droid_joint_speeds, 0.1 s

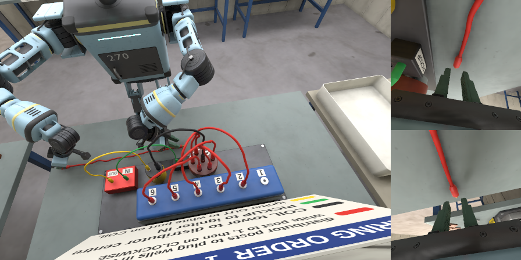R joints 112 39 -117 94 -111 95 -31, 509 -352 47, 1 -59 -80, 100 1 1, 23. L joints 110 10 -115 81 -98 100 -17, 501 154 46, 0 60 -80, -100 -1 0, 23. Torso joints 455. Base. Camera 905 207 765, -54 5 -84, 16 99 -4

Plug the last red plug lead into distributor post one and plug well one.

[-0.16, -0.31, -0.17, -0.22, -0.18, 0.18, 0.12, 0.79, -0.18, -0.33, -0.21, -0.43, -0.06, 0.19, -0.06, 0.79, 0.000, 0.000, 0.000, 0.00]
